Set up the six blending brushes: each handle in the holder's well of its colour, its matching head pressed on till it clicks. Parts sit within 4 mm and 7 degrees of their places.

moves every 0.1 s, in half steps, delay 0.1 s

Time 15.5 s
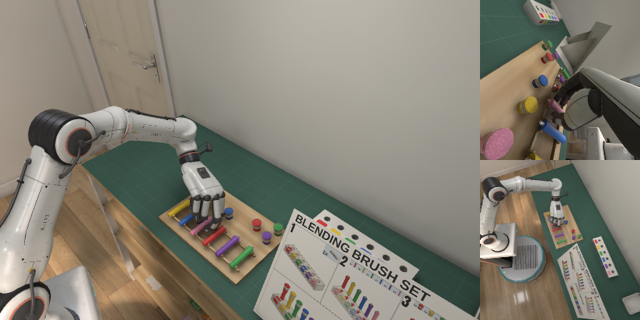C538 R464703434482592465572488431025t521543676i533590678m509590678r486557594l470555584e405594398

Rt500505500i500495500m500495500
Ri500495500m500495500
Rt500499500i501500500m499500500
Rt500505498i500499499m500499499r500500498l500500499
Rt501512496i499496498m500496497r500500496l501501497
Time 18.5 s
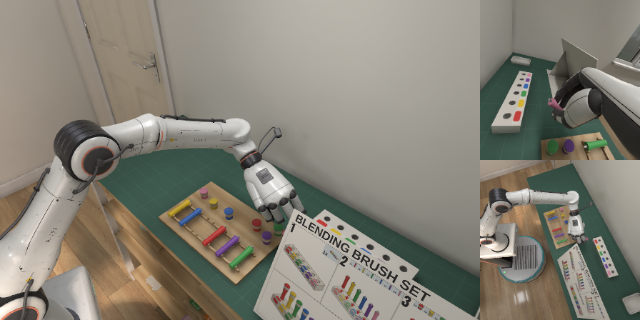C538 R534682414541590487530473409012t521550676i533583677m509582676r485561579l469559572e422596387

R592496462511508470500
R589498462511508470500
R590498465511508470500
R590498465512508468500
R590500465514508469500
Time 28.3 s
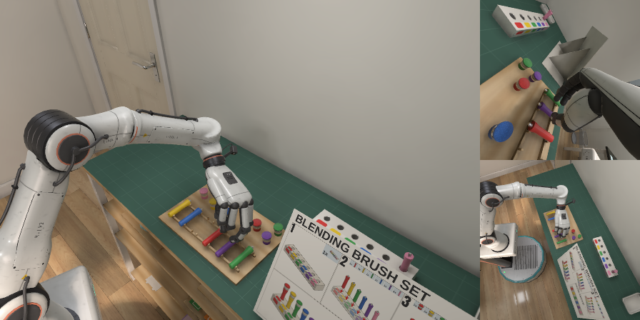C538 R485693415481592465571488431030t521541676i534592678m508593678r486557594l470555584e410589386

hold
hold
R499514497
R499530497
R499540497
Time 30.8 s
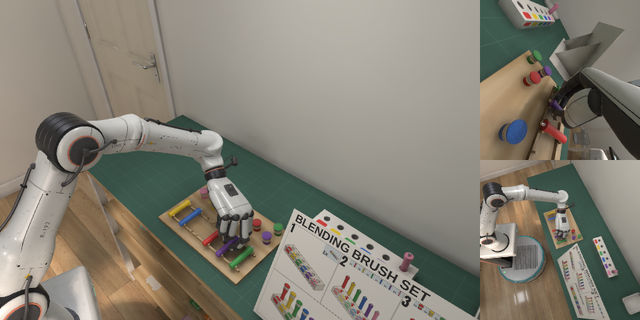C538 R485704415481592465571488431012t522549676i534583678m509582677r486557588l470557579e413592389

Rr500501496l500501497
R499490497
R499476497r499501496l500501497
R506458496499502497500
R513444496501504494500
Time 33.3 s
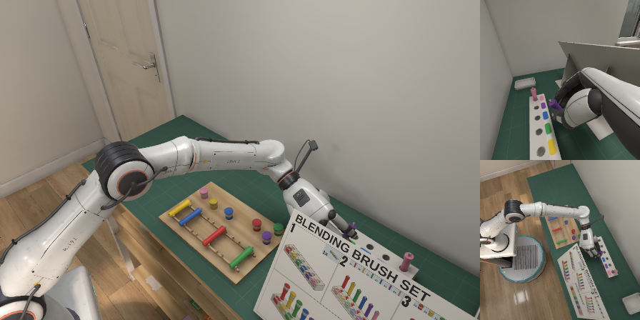C538 R566684404568573490508479403012t522549676i534583678m509583677r486560579l469560572e436610387

R561494482515510467500t502518495r499501500
R558494483515510467500
R551494484513508471500
R542498483511506474500
R532504485509506478500t502516495i498492497m499493497
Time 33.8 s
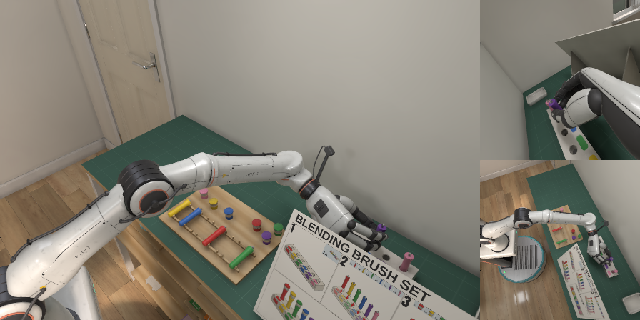C538 R584681399585552491494492400012t522550676i534583678m509583677r485561580l469560573e445623387

R524512488507504481500t502515495
R515518492505502487500t502514495i498493497m499494497
R507520495
R501512498501500498500
R496506498t502517495i499491497m500493497
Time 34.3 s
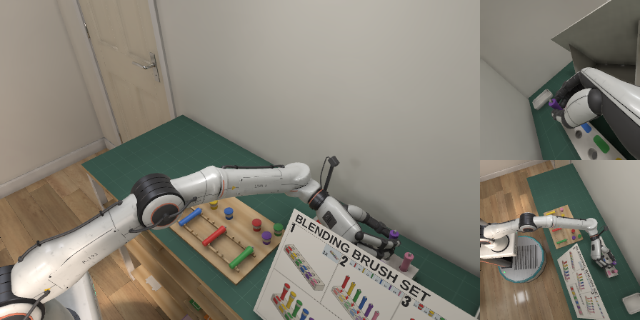C538 R591684397591540491490499400012t522549676i533583677m508582677r485561580l469560573e448632387

hold
Rt502518494
hold
hold
hold
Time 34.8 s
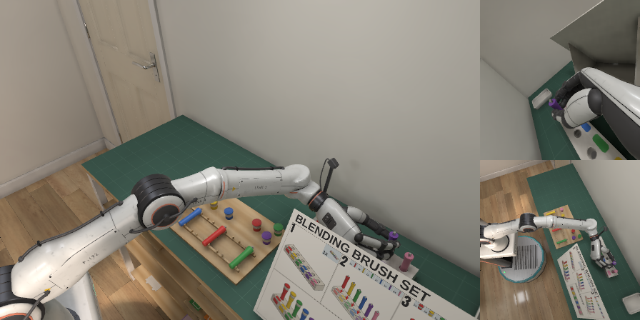C538 R591685397591540491490499400012t522550676i534583677m509583677r485561580l469560573e448632387

R496498498
hold
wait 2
R497498501
R499502502503500499500
R499504502
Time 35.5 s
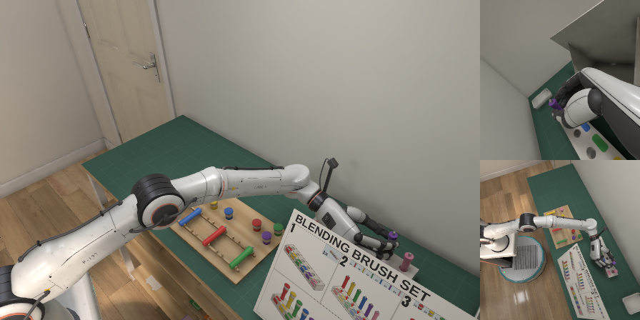C538 R591685397591539491490500400012t522550676i534583677m509583677r485561580l469560573e448632387

R498508499
R498508499
R498510499
R499508497
R499510497
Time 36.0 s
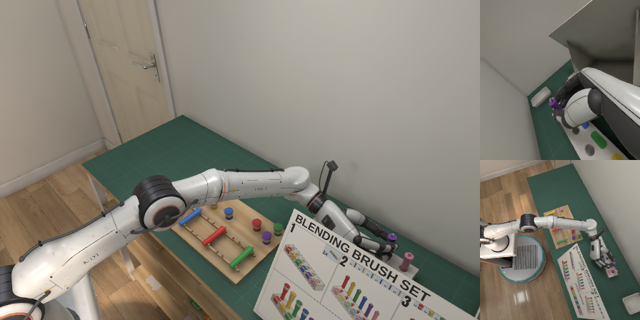C538 R591688397591539491490500401012t522550676i534583677m509583677r485561580l469560573e449633387

R498510499
R498510499
R498508499
R498508499
R498508499
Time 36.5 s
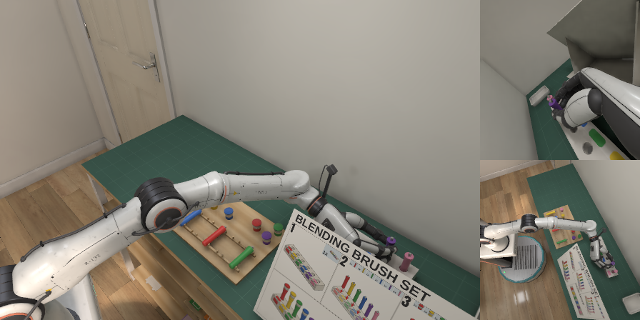C538 R591691397591539491490500400012t522550676i534583677m509583677r485561580l469560573e449635388

R498508499
R498508499
R498510499
R498510499t502516495i498492498
R498506499t501507498i499496499m500497499
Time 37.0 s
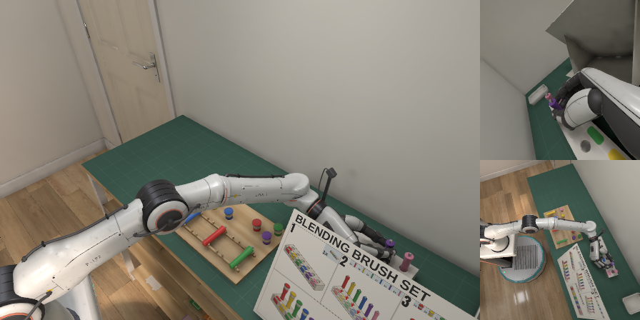C538 R591694397591539491490500401012t522550676i534583677m509583677r485561580l469560573e450637388

Rt500499500i500500499m500501500
Rt500499500i500501500
Rt500499500i500502500m500502500
Rt500498500i500503500m500502500
Rt500496500i500504500m500504500
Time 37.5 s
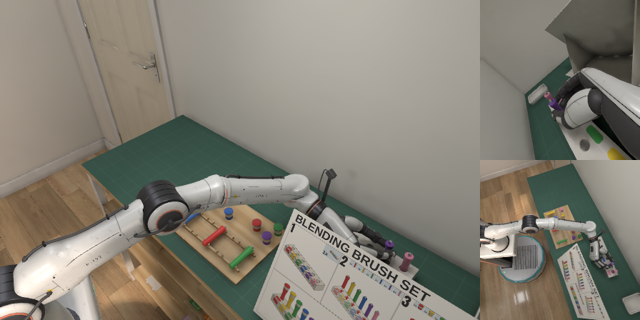C538 R591695397591539491490500400017t522547676i533585678m509585677r485561580l469560573e450638388

Rt500495500i500505500m500505500r500499502l501497504
Rm500505500r501497509l500498504
Rr500498506l500498506
Rr500499504l501499503
Rr500500503l502497505
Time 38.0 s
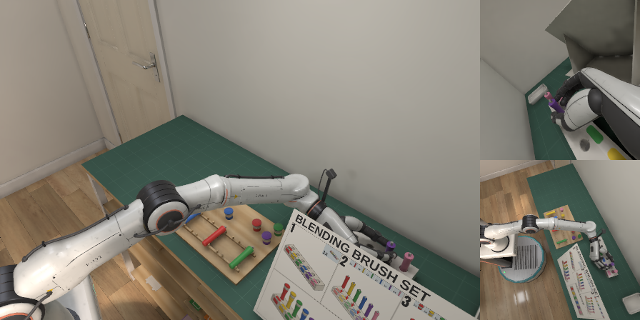C538 R591695397591539491490500400027t521542676i533590678m509591677r486558587l468557578e450638388

Ri500501500l501499506
Rr500500503l501499505
Rr500500503
Rt500498500i500501500m500501500r500500503
R489492499r500500503l500500501
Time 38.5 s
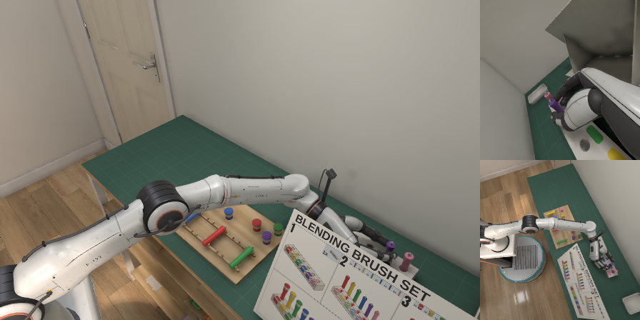C538 R591695397591539491490500400028t521542676i533591678m509591677r486558591l470555584e450638388

R477482502r500499502
R460472509499498506500
R444470516496496512500
R434472524492494520500
R425480531488492528500
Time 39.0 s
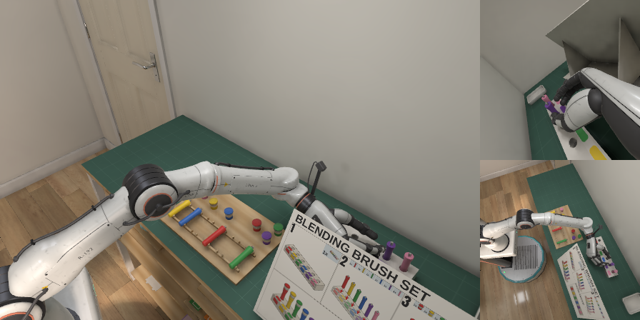C538 R581690400589545493493498400030t521540676i533592678m509592677r486557594l469555585e445625388

R422486534486490531500
R417492534487488534500
R416494531487488534500
R416494531487488534500
R414496532487488534500
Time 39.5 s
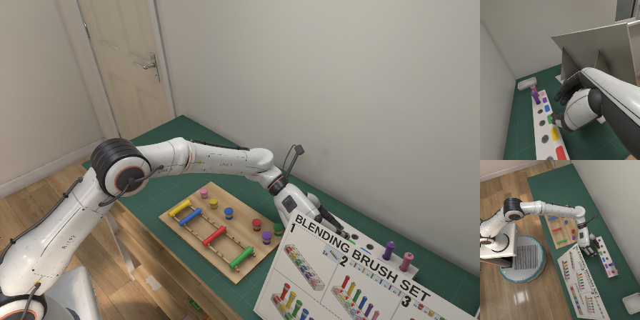C538 R558688410573568494506485401030t521540676i533592678m509592677r486557594l469555585e433608389

R409496532487488534500
R406496535487488534500
R403494536490488533500
R402496537490488533500
R405496537491488531500
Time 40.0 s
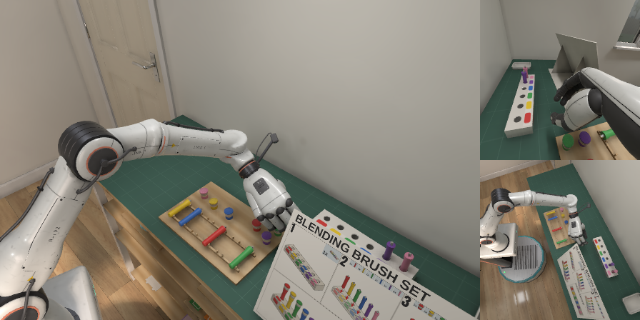C538 R529688420549587493525478406030t521540676i533592678m509592677r486557594l469555585e419596389

R405498537492488529500
R403496536492486529500
R404498534492486529500
R402498533493486532500
R406500530491486531500
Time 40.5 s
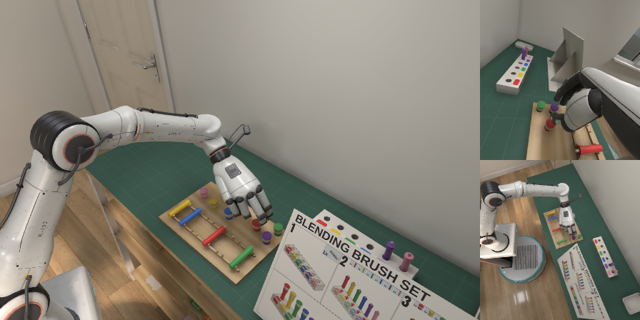C538 R504688429528595490541479411030t521540676i533592678m509592677r486557594l469555585e411591389

R405500532490484533500
R405500532489484535500
R411500529489484535500
R417500530489486535500
R418500532491486536500
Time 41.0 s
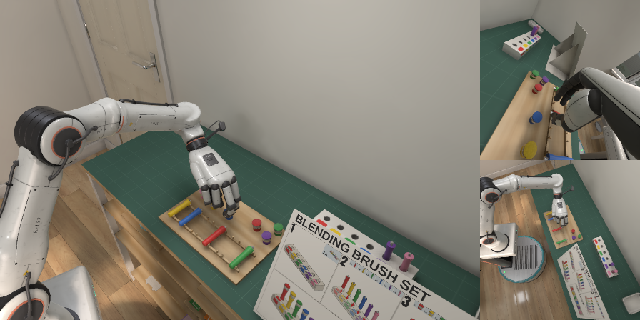C538 R478688437501598482559485421030t521540676i533592678m509592677r486557594l469555585e404588391

R422500530493486532500
R431500525493488530500
R443504520495490527500
R453510517498492521500
R466516509499496515500
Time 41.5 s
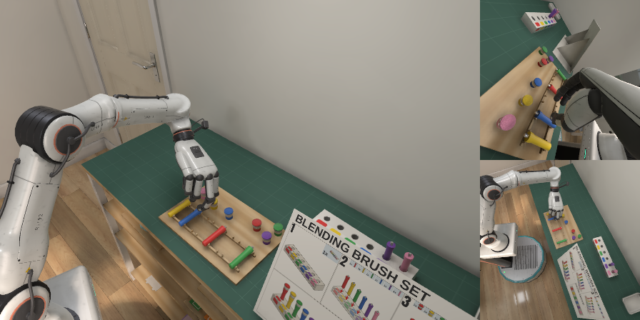C538 R457689444477594473570498429030t521540676i533592678m509592677r486557594l469555585e401591395

R483520503498498508500
R492514498
R497504496
hold
hold
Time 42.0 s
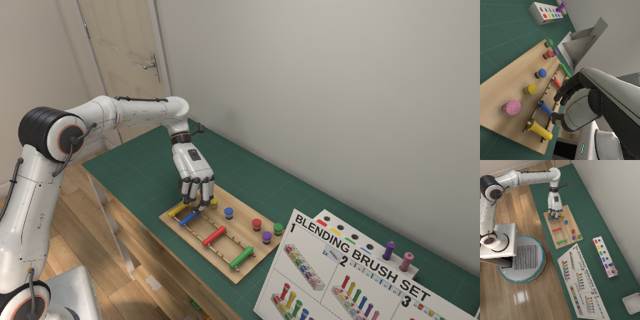C538 R454693445474592472571499430030t521540676i533592678m509592677r486557594l469555585e401592397

hold
hold
hold
R502498496
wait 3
R498516499
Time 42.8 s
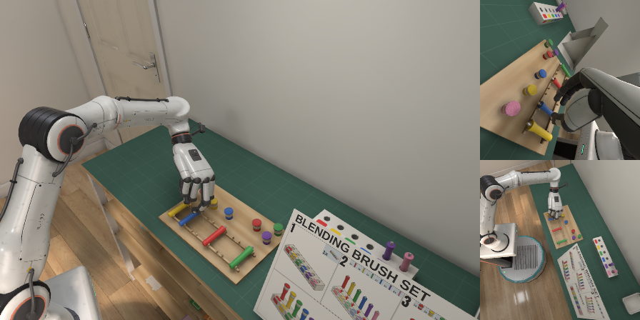C538 R454693445473592472571499430030t521540676i533592678m509592677r486557594l469555585e401592397

R498532499
R497540496502500501500
R496540495t500502500i500499500m500498500
R498530495i500500501m500499500l501500499
R497520496t501508498i500497499m500497499r500501497l501501497
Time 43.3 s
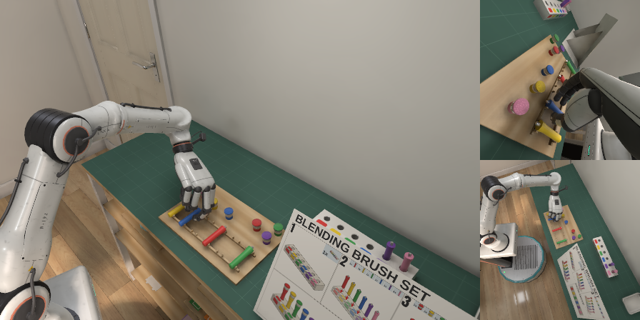C538 R454702445473592473571500430029t521541676i533592678m509591677r486557594l469555585e402594399

R499508497t500500501i500501500m500500501r500500501l501500500
Rt500506499i500497499m500497499r500500499l500500499
Rt499497501i500500501m500501501r500500502l500500502
Rt500503500i500494500m500496500l500500501
Ri500492501
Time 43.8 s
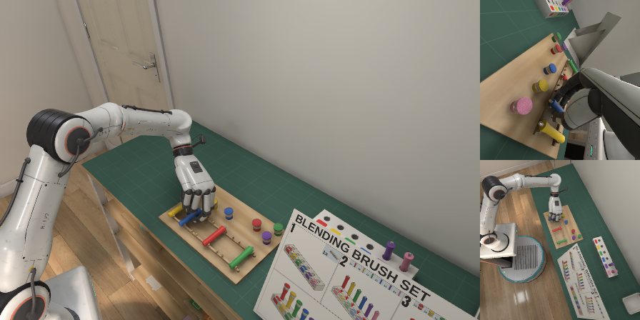C538 R454704445473592473571500430023t521545676i533590678m509589677r486557593l470556584e403595400

Ri500495500m500495500
Rt500503500i500496500m500495500
Rt500503500
Rt500501500m500499500
Rt501509497i499495498m500497498r500500497l500500497
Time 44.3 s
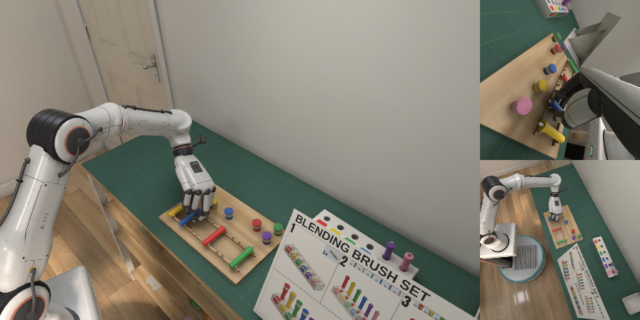C538 R454704445473592473571500430015t522547677i534583678m509584678r486557594l470555585e403595400

Rt501516495i498492497m499494497r500500496l501500496
Rr500500496l501501496
Rt501512497i499493498r500500496l501501496
Rr500500496l501501496
Rr500500496
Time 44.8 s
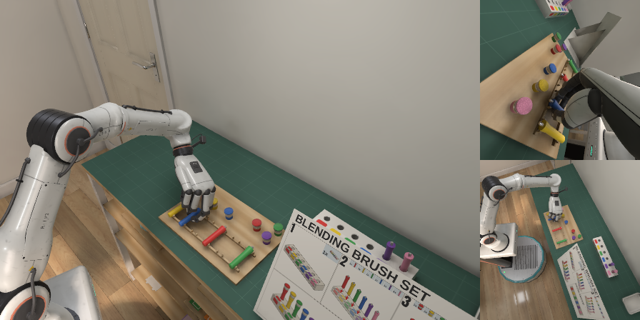C538 R454704445473592473571500430013t521549676i533582678m508583677r486557588l470557579e403595400

Rr500501496l500501497
R499490497m500495498r499501496l500501497
R499474497
R506456496502500496500r499501496l500501497
R520446497502502492500
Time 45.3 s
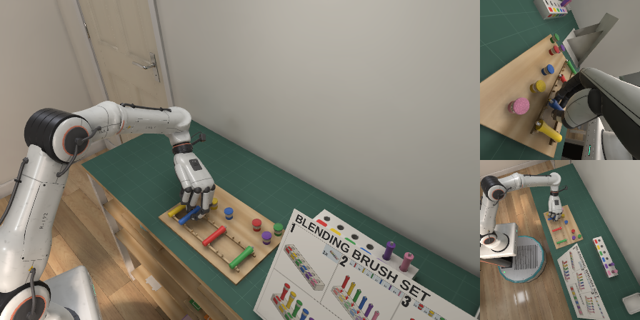C538 R454700445474593473571500430012t522549676i533582678m508583677r486558583l470558575e402594399

R540448496503508486500
R568464494505514478500r500502499l500501499
R582478493506518471500t501514495i499492497m500494497r500502499
R588484491507520468500t501516495m500493497r500502499
R589482489507518468500t501517495i498491497r500502499
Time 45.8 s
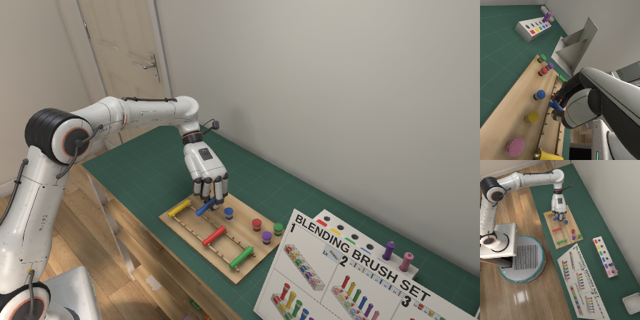C538 R471691444489597480562490422012t522549676i534582678m509583677r486560580l469559572e404593396

R593482485508518466500t502517494m500492497
R597482482508518466500t502518494
R596482480510518467500
R597480478511516470500
R597482473511514470500
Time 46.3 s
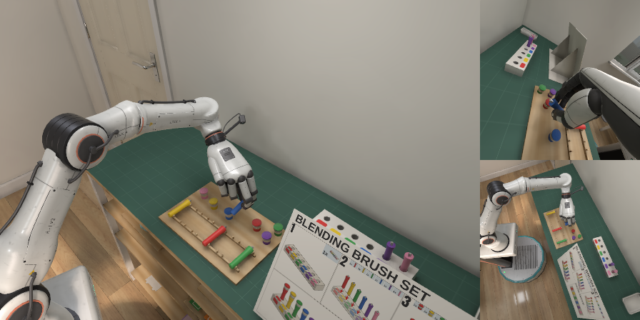C538 R499686441516598488543482411012t522549676i533582678m509583677r486561579l469559572e411596396

R599482470509514469500
R595486468509514469500
R593490463507512468500
R593492458508512466500
R592496457509512464500
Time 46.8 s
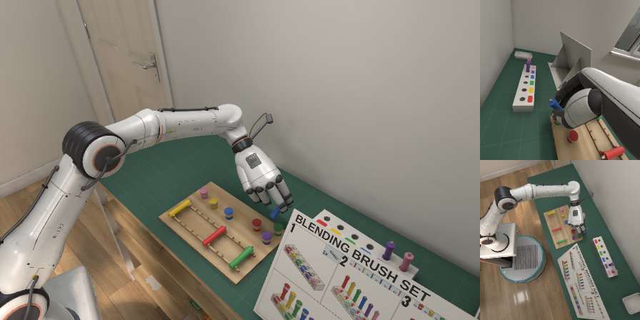C538 R527682432542591492525480405012t522549676i533582678m509583677r486561579l469559572e420601395

R590498456509512464500
R589500458509512464500
R586500459509512464500
R581502461511510465500
R581500461512510463500
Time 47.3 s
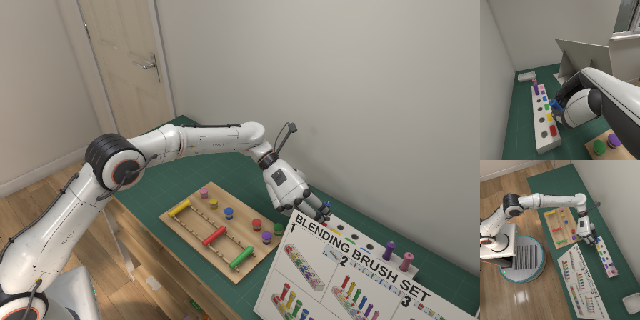C538 R553681422567574493508484402012t522549676i533582678m509583677r486561579l469559572e429608393

R581498461512512463500
R575500460513512466500
R568502459512510468500t502516495
R558502462510510471500
R545506469510508476500
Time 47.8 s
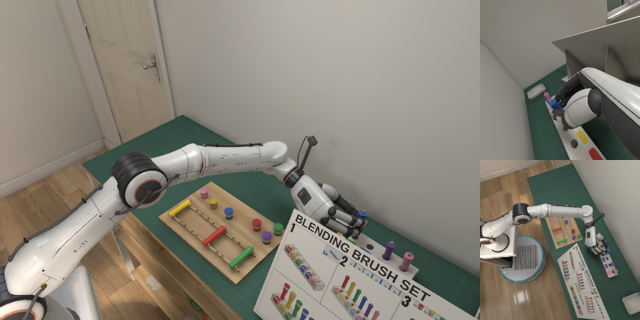C538 R576681411586551492494495400012t522549676i533582678m509583677r486561579l469559572e439620392

R534516473508506480500
R521520481505504487500
R509522491t501513496i499492498m499493497
R501514498t501511497i499493498m499494498
R498506499i499494498m499495498
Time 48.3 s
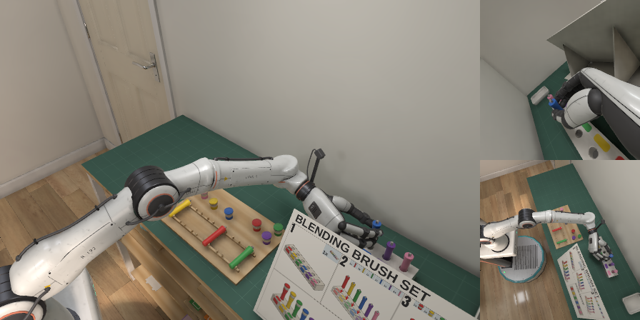C538 R583685406591540490489501401012t522549676i534582678m509583677r486561579l469559572e445629391

Rt501511497
Rt501511497
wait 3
R497496501
hold
hold
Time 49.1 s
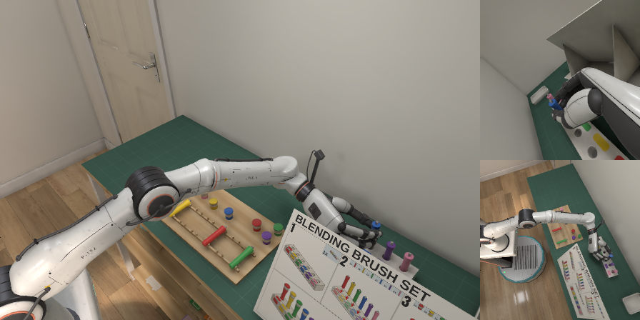C538 R583685406591540490489501401012t521549676i533582678m508583678r486561579l469559572e445630391

hold
hold
R498502499
R498504499498500499500
R498506499
R498508499
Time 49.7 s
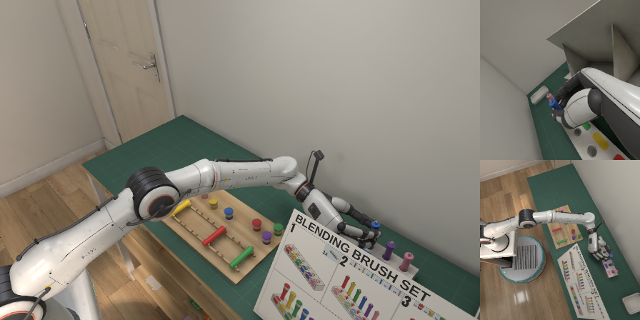C538 R583686406591540490489500401012t521549676i533582678m508583678r486561579l469559572e445630392

R498510499
R499510497
R499510497
R499510497
R498510499
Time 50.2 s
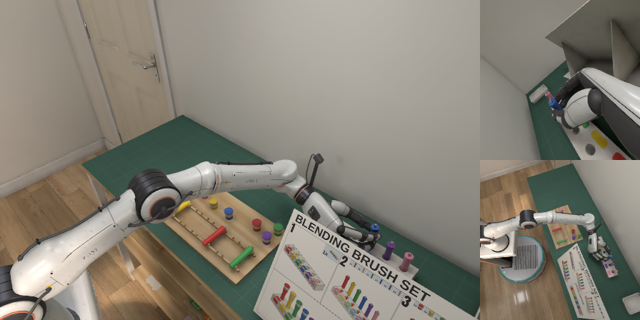C538 R583689406591540490489500401012t521549676i533582678m508583678r486561579l469559572e445632392

R498508499
R498510499
R498510499
R498510499
R499508497
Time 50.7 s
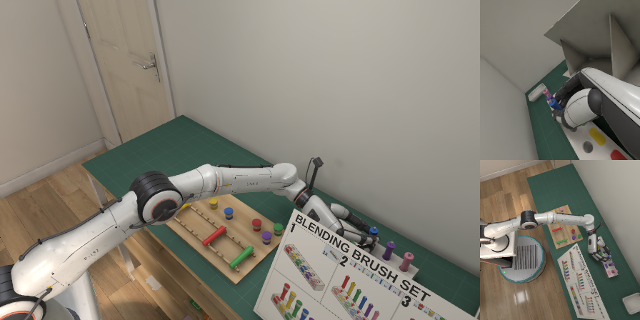C538 R583692407591540490489500401012t521549676i533582678m508583678r486561579l469559572e446634392

R497508496
R497508496
R498508499t501507498i499496499m500497499
Rt500502500i500499500m500499500
Rt500499500i500501500m500501500
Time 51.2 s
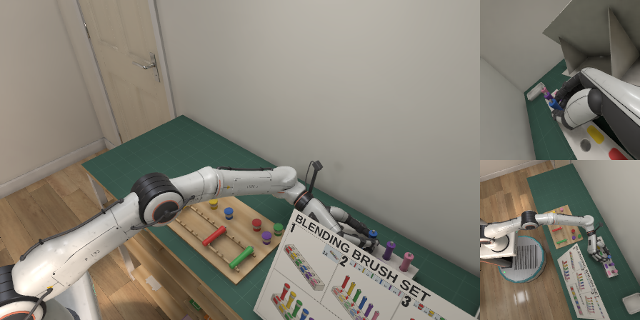C538 R583695406591540490489500401013t522548676i533582678m509583678r486561579l469559572e446636393

Rt500499500i500501500m500502500
Rt500498500i500502500m500502500
Rt500498500i500503500m500503500
Rt500495500i500507500m500506500r500499502l500499502
Rr500495505l500500504
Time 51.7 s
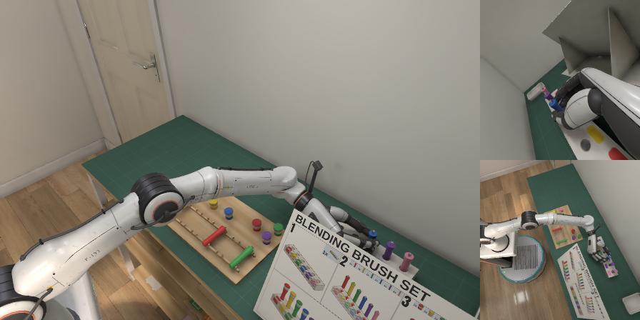C538 R583695406591540490489500401019t521545676i533585678m509586678r486561579l469559572e446636393

Ri500505500r500499507l501498505
Rt500499500r500499505l501497508
Rr499502506
Rr499501505l500500504
Rr500500503l501500503
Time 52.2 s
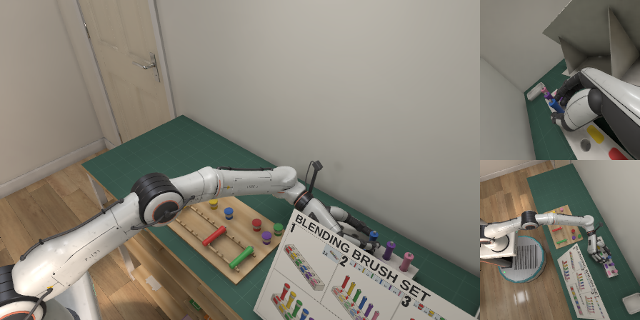C538 R583695406591540490489500401028t521542676i533591678m509591678r486559588l469556582e446636393

Rr500500502
Rr500499502
Rl501499501
hold
R494496499t500499500i500501500m500502500r500499501
R484486501r500499501
R472476501499498502500r500499501
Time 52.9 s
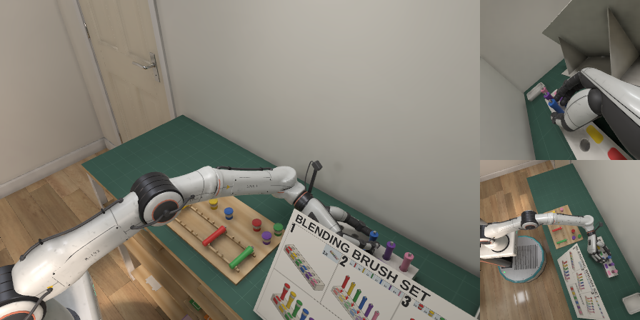C538 R581694407591540490489500401030t521541676i533592678m509592678r486558593l470555585e445633393

R460470504497498510500r500499501
R453470505494496517500
R451476504492492525500
R454486501489490530500
R457490500488490532500
